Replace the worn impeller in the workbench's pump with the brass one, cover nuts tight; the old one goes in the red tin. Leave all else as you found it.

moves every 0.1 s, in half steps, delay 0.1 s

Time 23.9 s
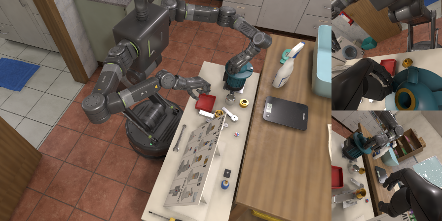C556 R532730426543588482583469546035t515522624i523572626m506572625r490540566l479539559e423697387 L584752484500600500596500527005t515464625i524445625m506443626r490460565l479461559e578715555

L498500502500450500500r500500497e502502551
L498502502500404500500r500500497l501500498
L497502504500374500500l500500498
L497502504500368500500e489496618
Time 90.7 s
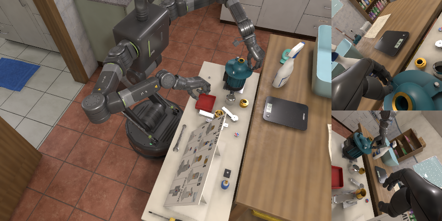C556 R532730426543588482583469546035t515522624i523572626m506572625r490540566l479539559e423697387 L610752491500600500426499568006t515463625i524442626m506443626r490458560l479460555e575696585

L502498500500382500500t500494499
L502498500500372498500
L502498500500364498500m501502499e507492378
L502498502500362500500t500493498
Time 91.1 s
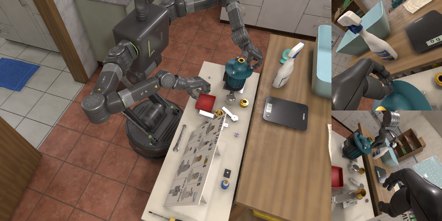C556 R532730426543588481583469546035t515522624i523572626m506572625r490540566l479539559e423697387 L610752490500600500400500497006t514464625i524443625m506444625r490458559l478460554e577692571

L502500502500360500500t501492497m500502499e492500373
L501502504502362500500t502491497e480484371
L501500504502360500500l500499499e469476374
L501498504500366500500r500500499e466484385
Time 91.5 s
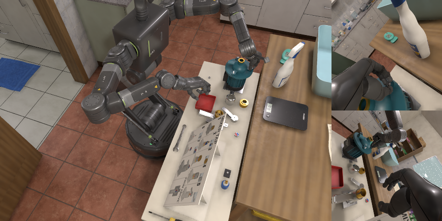C556 R532730426543588482583469546035t515522624i523572626m506572625r490540566l479539559e423696387 L611752490500600500439500421007t513465625i523443625m506444625r490458559l478460554e576691548

L501498504498400500500
L501498504498442500500
L501500506498478502500
hold
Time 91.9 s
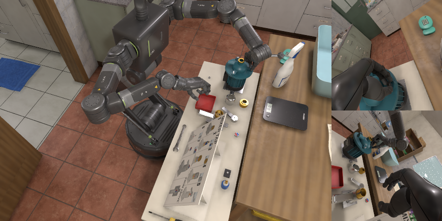C556 R532730426543588482583469546035t515522624i523572626m506572625r490540566l479539559e423696387 L611752490501600501492501400007t513465625i523443625m506443625r490458558l478459553e572690532

hold
L501498504500506502500t503492498
L501496504500518502500t501497500i500501500m500501500
Re498500500 L501496504498558502500t500501500i500499500m500499500e508470538
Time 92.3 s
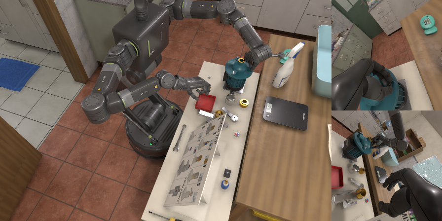C556 R532730426543588482583469546035t515522624i523572626m506572625r490540566l479539559e423696387 L611752490500600501491501400007t514465625i523443625m506444625r490458558l478459553e572691532

L502494502498602500500i500499500m500498500
L500496502498630500500t500501500i500497500m500498500
L498498502500638500500t500502500i500497500m500497500e512458603
L496498501500636502500t500505499i500495500m500495500r500500501l500500501
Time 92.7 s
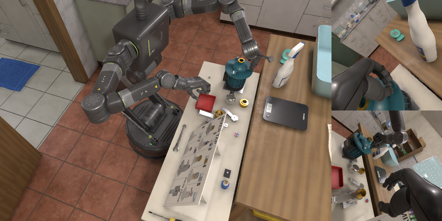C556 R532730426543588482583469546035t515522624i523572626m506572625r490540566l479539559e423696387 L611752490501600500433500425012t514468625i523441625m506442626r490458558l478459553e574684543

L496498501500638502500t500504499i500496500m500495500r500500502l501502503
L498496502500638502500t501502499l501501504e504500628
L497498504498638500500t501500500r500500502l500500503
L497498504498626500500t501499500i500499500r500500502l500500503e493516606
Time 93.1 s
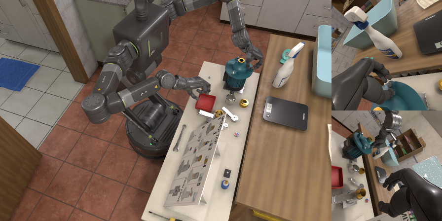C556 R532730426543588482583469546035t515522624i523572626m506572625r490540566l479539559e423696387 L611752490500600501400500505020t514472624i523437625m506436626r490458561l479460556e575681564

L498500502498612500500r500500502
L500498500498600500500r500500502
L500498500498592502500r500500502l501500501
L502498502498586502500
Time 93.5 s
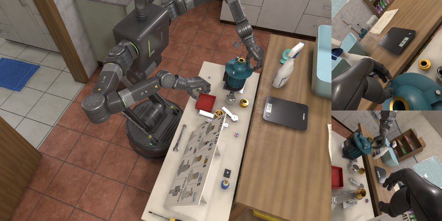C556 R532730426543588482583469546035t515522624i523572626m506572625r490540566l479539559e423697387 L610752490500600501429500570020t515471624i523436625m506436626r490458563l478461559e574685581

L500500502498582500500
Re502500500 L500500502498584500500r500501501e510564504
L500500502500586500500e514582490
L500502502500586500500t500498500i500501500m500502500r500501502e514588476
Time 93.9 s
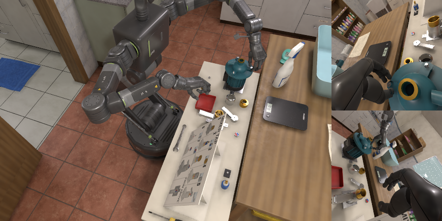C556 R532730426543588482583469546035t515522624i523572626m506572625r490540566l479539559e423697387 L610752490500600500475500597020t515471624i523436625m506436626r490459565l479461559e574692585

L500502502498564500500t500495500i500505500m500505500
Lm500505500
Lt500495500i500505500m500506500
Lt500495500i500505500m500500499
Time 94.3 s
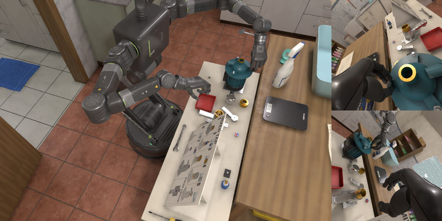C556 R533730426543588482583469546035t515522624i523572626m506572625r490540566l479539559e423697387 L611752490499600499510501600012t515467624i523440625m506440626r490460566l479460559e576704581

Lt501500500i500505500m500500499
Lt501498500i500502500m500503499
Lt501494498i499502499m500504499r500500499
Lm500504499r500500497l500500498
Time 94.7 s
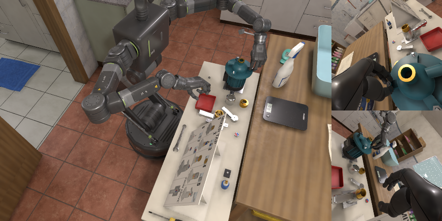C556 R532730426543588482583469546035t515522624i523572626m506572625r490540566l479539559e423697387 L610752491500600499510501600009t515466625i524443626m506441625r490460566l479460559e576704581

L498498502500476500500
L498498502500444500500i500503499r500500497l500500497
L498496500500420498500r500500497e491468531
L498496500500412498500l500499498
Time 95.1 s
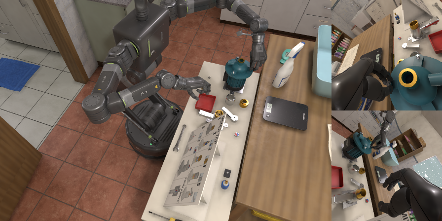C556 R533730426543588482583469546035t515522624i523572626m506572625r490540566l479539559e423697387 L610753491500600500488500599007t515465624i524442626m506442625r490460563l478460556e576703583

L498496500500410500500r500499498
L500498500500410502500t501494499i499504499m500503499l501499498e500462490
L500498500500406500500t501494498r500499498
L500498500500400500500
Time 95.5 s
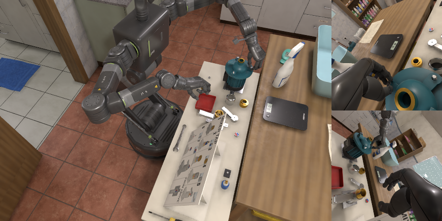C556 R532730426543588482583469546035t515522624i523572626m506572625r490540566l479539559e423697387 L610753491499600500436499577007t514465624i524443626m506442625r490459560l479459554e575696585

L500498500498394500500t501495499i499503499m500502499l500500499e512482439
L502498500500382500500t501495499
L502498500500372500500l500501500e513482393
L502498500500364498500t502493498
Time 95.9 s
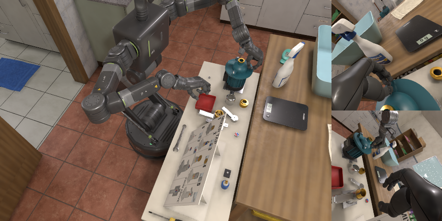C556 R532730426543588481583469546035t515522624i523572626m506572625r490540566l479539559e423696387 L610752491499600500401499517008t514465625i524443626m506443625r490459559l479459553e576692576

L502498500500362498500e500500372
L502500500502360500500t502492498l500499500e491508375
L500500502502360502500r500499499e480490373
Re500498502 L499500504500360502500t503492498e469480376
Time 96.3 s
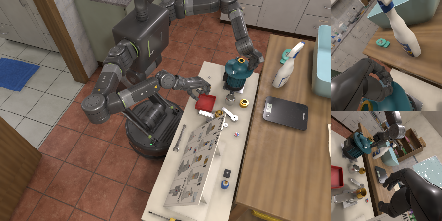C556 R532730426543588482583469546035t515522624i523572626m506572625r490540566l479539559e423697387 L611752490500600500425500434007t514465625i523444625m506443625r490458559l478459553e577692553

L501498504500368500500e465484387
L501498504500404500500
L499498504500448500500
L499498504498480502500
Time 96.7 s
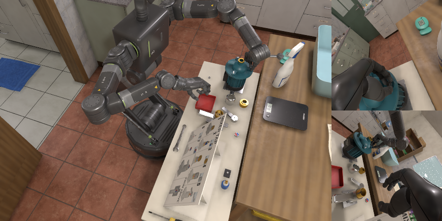C556 R532730426543588482583469546035t515522624i523572626m506572625r490540566l479539559e423697387 L611752490500600501489501401007t514465625i524444625m506443625r490458558l478459553e572689533

hold
hold
hold
Lt502491497i499503499m500503499
L501500504t503486495i499505498m500505498l500500499
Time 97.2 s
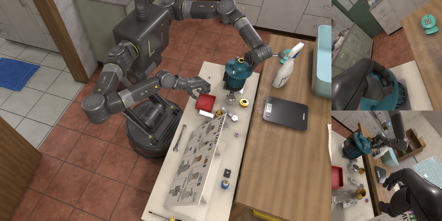C556 R532730426543588482583469546035t515522624i523572626m506572625r490540566l479539559e423697387 L611752490500600501494501400007t514465625i524444625m506443625r490458558l478459553e572690531

Lt503485495i499506498m499506498r500500498l500500498
Lt503485495
L501498504t503485495i499506498r500499498l500499499
L501496504
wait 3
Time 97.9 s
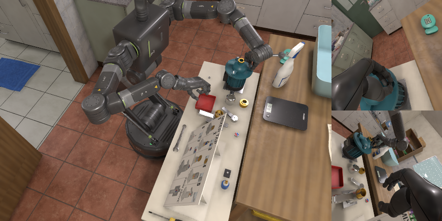C556 R532730426543588482583469546035t515522624i523572626m506572625r490540566l479539559e423697387 L611752490500600500494500400004t515464624i524445625m505444625r490457556l478458551e572691531

hold
L501496504
hold
L499494504
hold
L501492506
L501496506t501491497i499503499
L501498504t500493498e498496498
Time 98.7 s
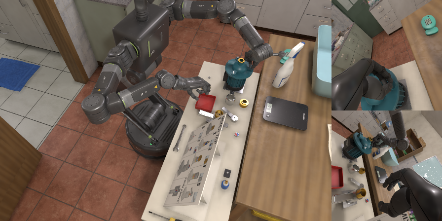C556 R532730426543588482583469546035t515522624i523572626m506572625r490540566l479539559e423697387 L611751490500600500494500400000t516458623i523448624m505446624r490457556l478458551e571690532

Lt500492497i499502499e496492497
Lt501491497m500503498
hold
hold
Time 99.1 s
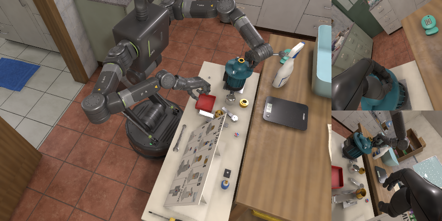C556 R532730426543588482583469546035t515522624i523572626m506572625r490540566l479539559e423696387 L611751490500600500494500400000t515458623i523448624m505446624r490457556l478458551e571689531

L499502504500506500500t501493497i500501499m500502498r499500501l500501500
L499504504500518500500t500501500i500496501m501497500r499500503l501502502
L499504504500550500500t500510501i501490501m501492501r500502505l501502506
L499504504500584500500t500513502i501489502m501490502r500503508l501502507
L497504504500608500500t500514502i501492501m500493501r500502506e512458577
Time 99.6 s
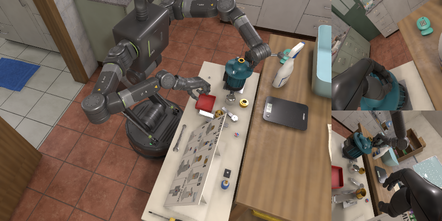C556 R532730426543588482583469546035t515522624i523572626m506572625r490540566l479539559e423696387 L611751490500600500482501402001t515459622i523443625m506443624r490458559l478460554e572687534

L498504502500614502500t499513502i500497500r500501504
L498502502500614502500t499508501l500500501
L498500500500614502500t500501500e509480595
L498500502498614500500t500497500
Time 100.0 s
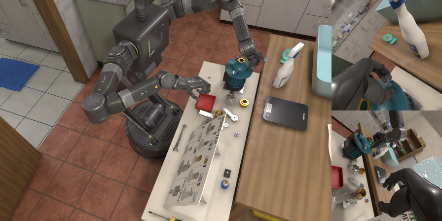C556 R532730426543588482583469546035t515522624i523572626m506572625r490540566l479539559e423697387 L611752491500600501422500437023t515474624i524436625m506436625r490460566l478461559e574681548

L498502502498606500500
L497500504498572500500e502502567
Lt500497500i500502500m500503500
Lt500495500i500504500m500505500
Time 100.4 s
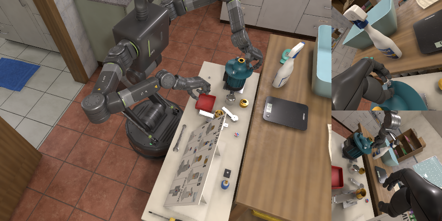C556 R532730426543588482583469546035t515522624i523572626m506572625r490540566l479539559e423696387 L611753491500600500400500498020t515471624i524436625m506436625r490460566l478461559e575680565

Lt500495500i500504500m500505500
Lt500495500i500504500m500505500
Lt500495500i500504500m500505500
L500500502500500500500t500499500i500505500m500505500
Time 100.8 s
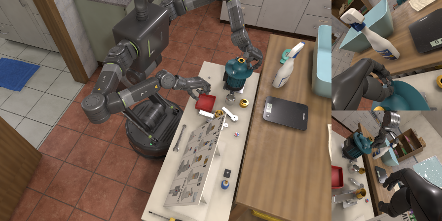C556 R532730426543588482583469546035t515522624i523572626m506572625r490540566l479539559e423696387 L610752490500600500400500501011t515467625i524440625m506441625r490460566l478461559e574680566

L500500502i500505500m500500499
L500500502t500495499i500501500m500502499
Lt501489497i499502499m500504498r500500499l501500499
Lt501484495i499504498m500507497r500500497l501500497
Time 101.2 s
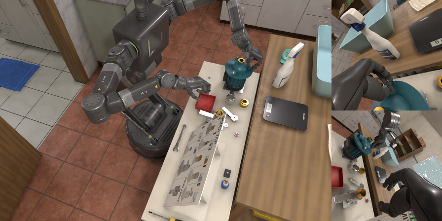C556 R532730426543588482583469546035t515522624i523572626m506572625r490540566l479539559e423696387 L611752490500600500400500501008t515466625i524443626m506443626r490460566l478461559e574680566

Lt501483494i498506497m500508496
Lr500500497l501499497
Lt501485495r500500497
Li499506498l501499498
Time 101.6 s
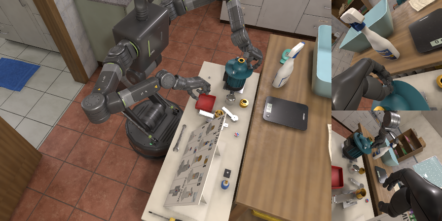C556 R532730426543588482583469546035t515522624i523572626m506572625r490540566l479539559e423696387 L610753491500600500400500501006t516464624i523444625m507444625r490460562l479460556e574680566

L502496502r500500497l500500498
hold
L500494502r500499497l500500498
hold
hold
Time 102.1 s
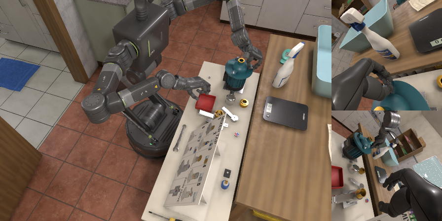C556 R532730426543588482583469546035t515522624i523572626m506572625r490540566l479539559e423696387 L610752491500600500400500501006t516464625i524444625m507444625r490460559l479460553e574680566

Lt500485495m499507497r500499499l500499499
L500494502
hold
L500492502r499499499l500499499
L500490502
hold
L500490502
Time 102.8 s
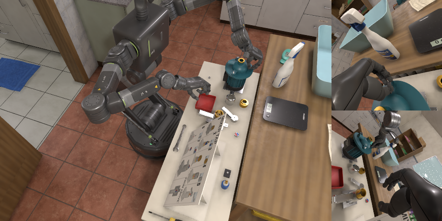C556 R532730426543588482583469546035t515522624i523572626m506572625r490540566l479539559e423696387 L610752491500600500400500501006t516464625i524444625m506444625r490458556l478458551e574680566

L500498502t501489496i499503499r500499500
hold
Lt500495498i500501500m500503499
Lt500493498
L500502500500504500500t500495498i500500499m500502499l500500501
L498504500500508500500t500502500i500496500m500496500r500501504
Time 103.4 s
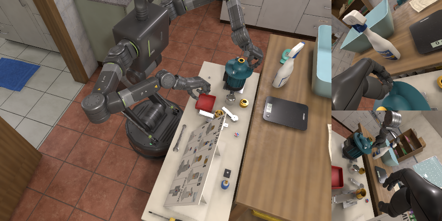C556 R532730426543588482583469546035t515522624i523572626m506572625r490540566l479539559e423696387 L611751491500600500400500501000t516458623i523447624m506447624r490457556l478458551e574679566

L498506500500528500500t499509501i501491501m500491501l501502504
L498508500500556500500t499512502i501490502m500489502r500502508l501503507
L498508502500562500500t500506502i500501501m500503501r500502507l501502507
L497508504500542500500t500505502i500504500m500505500
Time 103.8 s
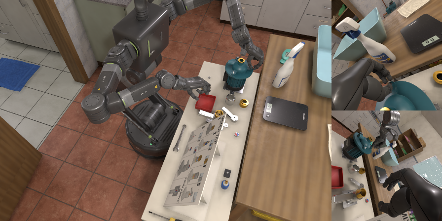C556 R532730426543588482583469546035t515522624i523572626m506572625r490540566l479539559e423696387 L611751490500600500403500524011t515464623i524438625m506438626r490459563l479461557e574680570

Li500506500m500506500
Li500505500m500501500
Li500505500
Lt500496499i500501499m500502499
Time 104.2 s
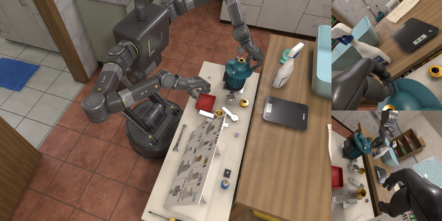C556 R532730426543588482583469546035t515522624i523572626m506572625r490540566l479539559e423696387 L611752490500600500407500536009t515468625i524444626m506444626r490460566l479461559e574682575

Lt501491498i499502499m500504498r500499498l500500499
Lm500505498r500500497l501500497
L498498502500478500500i499503499r500500497e499488482
L498498502500440500500r500500497l501500497
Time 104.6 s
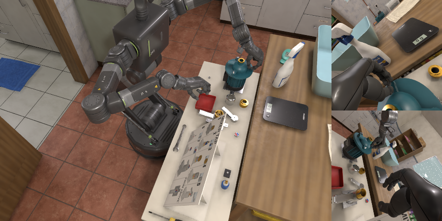C556 R532730426543588482583469546035t515522624i523572626m506572625r490540566l479539559e423696387 L611752490500600500406500535007t515466625i524444626m507444626r490460564l479461558e574682575

L500498500500406500500i499504498r500500497e502484413
L500500500500390500500r500500497l500500498
L500498500500388500500e497498394
L500498502500388500500
